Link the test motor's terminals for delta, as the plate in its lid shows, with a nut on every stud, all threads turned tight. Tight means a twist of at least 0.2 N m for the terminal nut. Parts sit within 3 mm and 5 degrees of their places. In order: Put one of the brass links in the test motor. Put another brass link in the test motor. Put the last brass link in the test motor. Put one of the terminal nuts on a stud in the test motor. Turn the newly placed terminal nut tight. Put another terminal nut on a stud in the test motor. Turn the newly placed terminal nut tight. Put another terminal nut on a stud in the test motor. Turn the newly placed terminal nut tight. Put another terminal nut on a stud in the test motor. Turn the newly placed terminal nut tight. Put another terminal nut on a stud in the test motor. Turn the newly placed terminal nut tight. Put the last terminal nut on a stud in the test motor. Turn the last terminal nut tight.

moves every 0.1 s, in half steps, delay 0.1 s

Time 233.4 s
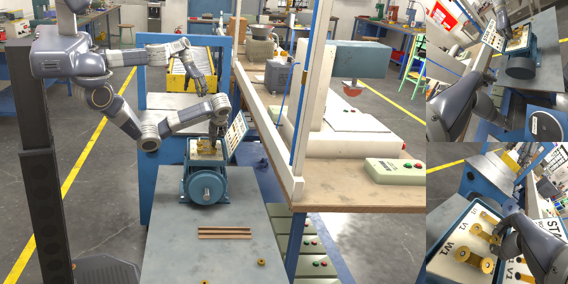C525 R509661590500600500497500600019t515530624i523564625m506564624r490540564l479539557e446643558 L481636685500600500433500574096t515512623i521394624m504394625r487393622l472396602e443583636

R495498502500608500500r500500497l500500498e418534507
R495498502498620499500r500500497l500500498
R497500501498620499500r500500497l500500498
R497500501500620500500e436508512
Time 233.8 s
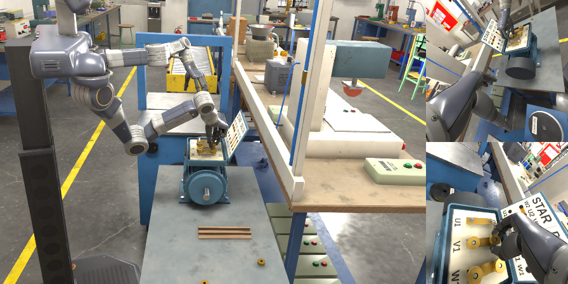C525 R508661590499600499561501579018t514530624i524563625m505563624r491540560l479539554e431649559 L481636685500600500433500574096t515512623i521394624m504394625r487393622l472396602e443583636

R497498501500620500500t504519494i498492498m501493498r499501498l500501498
R497500501498620499500t504518495m501494498
R499500502498620499500t504517495
R499500502498622499500t504516495r500501499l500501499
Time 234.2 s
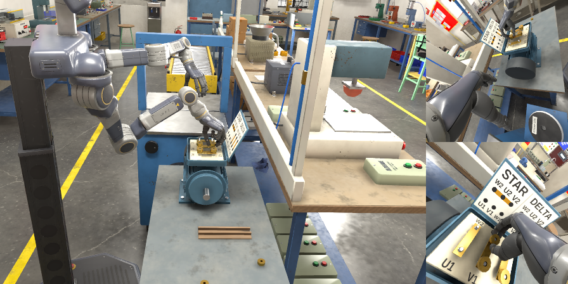C525 R508661590498600500600502503018t514530624i524564625m506563625r490541557l479540552e420649564 L481636685500600500433500574096t515512623i521394624m504394625r487393622l472396602e443583636

R499500502498622499500t503515496i499493498m499494498
R500500500498620499500t503514496m499495498r500502499
R500500500498620499500
R498500499498620499500t504514496
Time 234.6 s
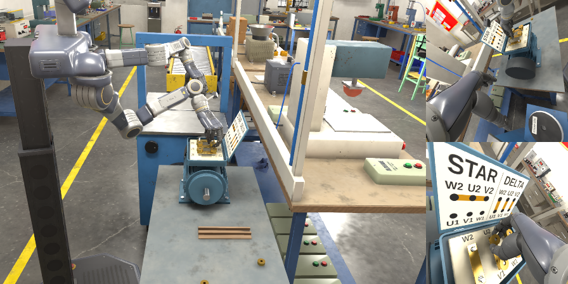C525 R508661590499600501564502424019t514530624i523564625m506564625r490542556l478541551e426636575 L481636685500600500433500574096t515512623i521394624m504394625r487393622l472396602e443583636

R498498499498592499500t502507498i499496499m500497499
R499498497500544500500t500499500i500499500m500499500r500499500
R499498497500490500500t500498500i500501500m500501500e492502502
R497498498500440500500t500497500i500502500m500502500e450542495
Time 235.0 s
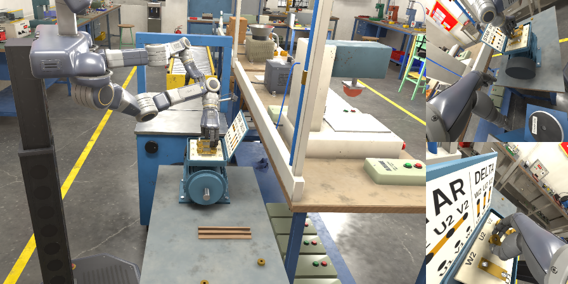C525 R509661591500600501507501400020t514529624i523565625m506565625r490542556l478541551e438622580 L481637685500600500433500574096t515512623i521394624m504394625r487393622l472396602e443583636

R497498498501408498500t500497500i500504500m500504500
R497498496501398498500
R497498496500398500500
R499500497500398500500t500499500r500500501l500500501
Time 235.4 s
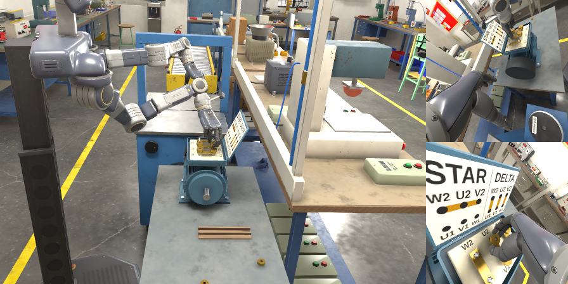C525 R508661591500600501561501421027t514526624i524568625m505568625r490542556l478541551e426636576 L481636685500600500433500574096t515512623i521394624m504394625r487393622l472396602e443583636

R500500496500398500500t501499500r500499504l500499501
R498498495498398499500m501501500r500499503l500499504
R497498496500398500500r500499506l501497505e500530463
R499500497500398500500l501499506
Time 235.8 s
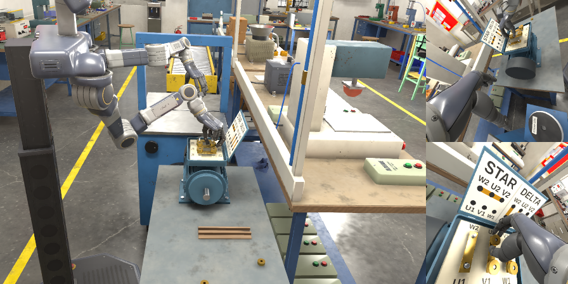C525 R508661591499600500599501486029t515525624i524569625m506569625r490541559l478540552e420647566 L481636685500600500433500574096t515512623i521394624m504394625r487393622l472396602e443583636

R500500496500398500500r500500504
R500500496500396500500r500500502l500501503
R499500497502396501500t500507500i500495500m500492500r500500503l500500502
R498500499502396501500t500509500m500490500r500500502e567476503
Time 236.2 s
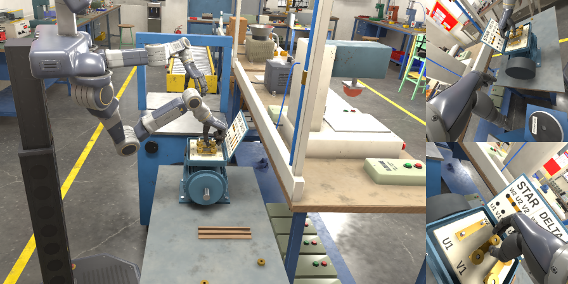C525 R508661590500600499581501559029t515525624i524569625m506570625r490540564l479539558e426650560 L481636685500600500433500574096t515512623i521394624m504394625r487393622l472396602e443583636

R498498499502420501500t500504500i500495500m500496500
R498498499502462501500t500497500i500495500
R497498498t500505499i500498499m500498499
Rt501515496i499495498m499493498r500500498l500500498
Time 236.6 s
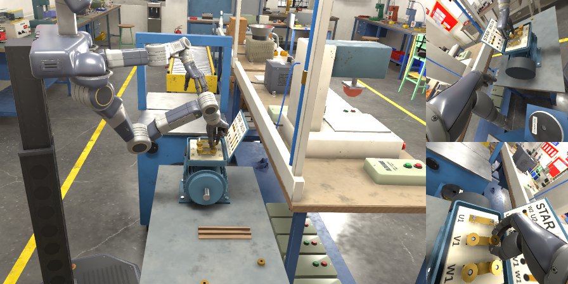C525 R509661590500600500537500593022t515527625i524564626m506564625r490540566l479539560e436647560 L481636685500600500433500574096t515512623i521394624m504394625r487393622l472396602e443583636

Rt501519495i499492497m499491497r500500497l501500497
Rt502517495
R498498499500508500500m500491496r500500497l501501497
R498500499500548500500r500500497
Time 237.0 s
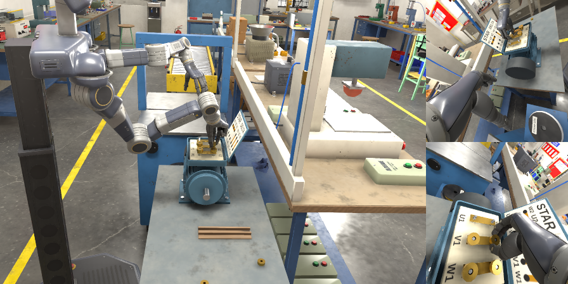C525 R508661590500600500537500593018t515530624i524563625m506563625r490540563l479539557e436647560 L481636685500600500433500574096t515512623i521394624m504394625r487393622l472396602e443583636

R497500501499594502500i498492498m500492497l500500498
R496498500500614500500t502518494i498491497m500492497r500500497l500500498e431514509
R496498500500616500500t503520493i498490497m500490496l500500498
R497498501500602500500t504522492i498489496m500489495r500501497l500501498
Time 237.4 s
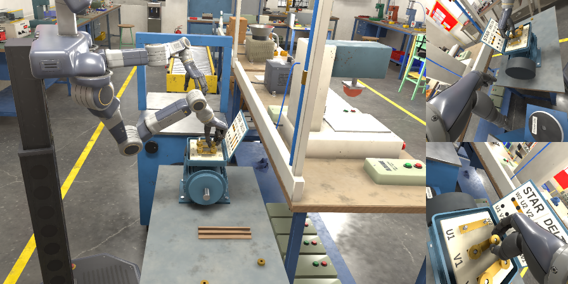C525 R508661590499600500582501557018t514530624i524563625m506562625r490540560l479540554e425650561 L481636685500600500433500574096t515512623i521394624m504394625r487393622l472396602e443583636

R497498501498588499500t504522492i498488496m500488495l500501498
R497498501498580499500
R497498501498580499500m499488495r499501499l500501499
R497498501500580500500
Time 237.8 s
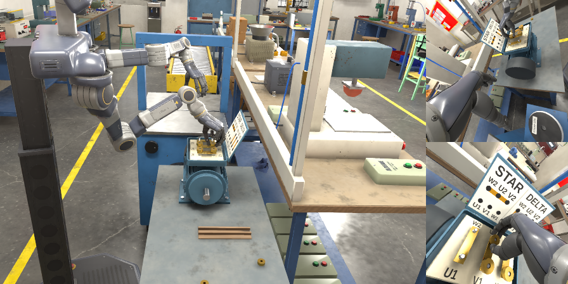C525 R508661590499600501600501491017t514530624i525563625m507562625r490541557l478541552e419648565 L481636685500600500433500574096t515512623i521394624m504394625r487393622l472396602e443583636

R497498501500574500500
R498498499498546499500t507522492r500501499
hold
R497496498500504500500t510522492m500486494r500501499l500500499
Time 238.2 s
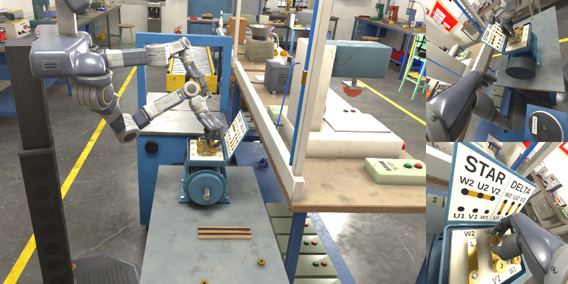C525 R508661590500600500584500446017t511531624i525562625m506563625r490542557l478542551e421642572 L481636685500600500433500574096t515512623i521394624m504394625r487393622l472396602e443583636

hold
R498498499
R498498499502504501500
R498498499502520501500t511523492
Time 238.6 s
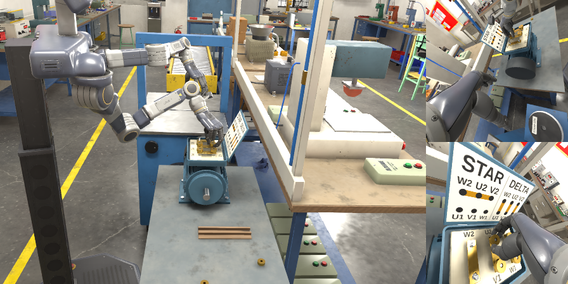C525 R508661590500600500583500444017t511531624i525562625m507563625r490543556l478542551e421642572 L481636685500600500433500574096t515512623i521394624m504394625r487393622l472396602e443583636

R498498499500538500500e516468525
R497498501500544500500
R497498501500540500500
R498498499500524500500
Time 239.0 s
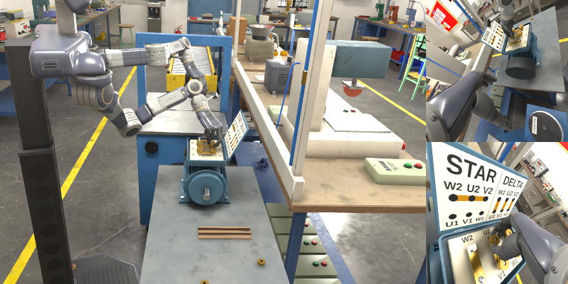C525 R508661590500600501569500427017t511531624i525562625m507563625r490543556l478542551e423637575 L481636685500600500433500574096t515512623i521394624m504394625r487393622l472396602e443583636

Rt513523492m498485493
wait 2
Rt511518494i497492497m499489495
Rt504506499i499497499m500496499
Rt500499500i500501500m500501500
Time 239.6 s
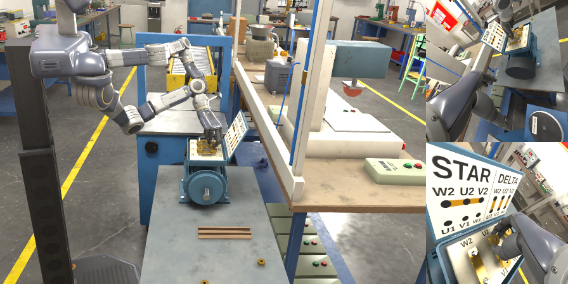C525 R508661590500600500561500421017t511531624i524562625m506563625r490543556l478542551e425635576 L481636685500600500433500574096t515512623i521394624m504394625r487393622l472396602e443583636

Rt500498500i501502500m500502500
Rt501497500i500503500m500503500
R498498499t501496500i500504500m500504500
R498498499500502500500t503492500i500509500m500508499r500500503l501499504
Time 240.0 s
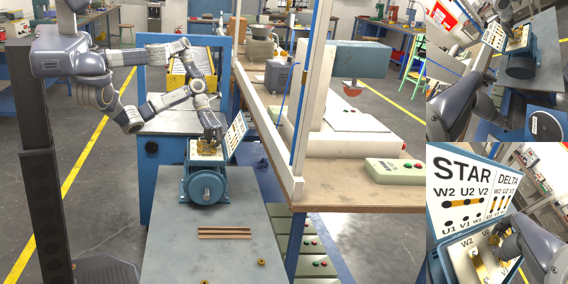C525 R508661591500600500561500421023t511528624i525565625m507567626r490543556l478542551e425635577 L481636685500600500433500574096t515512623i521394624m504394625r487393622l472396602e443583636

R499498497i499507500r500499504l500499503
Rt503495501m500504500r500498507l501498506
Rr500499504l500499503
Rr500501503
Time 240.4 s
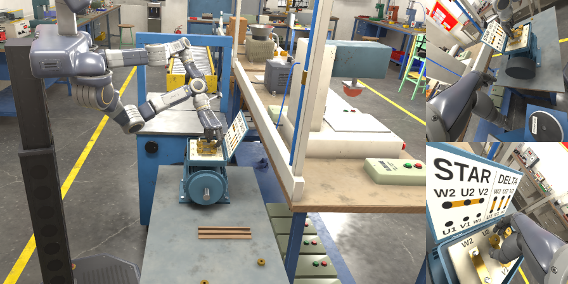C525 R508661591500600500560500420038t514520624i524573625m507574625r490541562l478540556e425635577 L481636685500600500433500574096t515512623i521394624m504394625r487393622l472396602e443583636

Rr500500502l500500502
R497496496t501501500r500500502
R498476495
R501456489500498500500r500500502l501500502
R512446466502494501500r500499501
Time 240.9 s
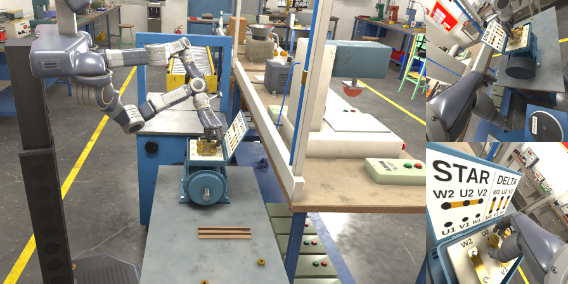C525 R508659590500600500560500420038t515520625i524573625m507574625r490541564l478539558e425634577 L481636685500600500433500574096t515512623i521394624m504394625r487393622l472396602e443583636

R522446439502490501500r500499501
R529464415500488500500
R533488404500488500500e520516484
R535510400500490500500
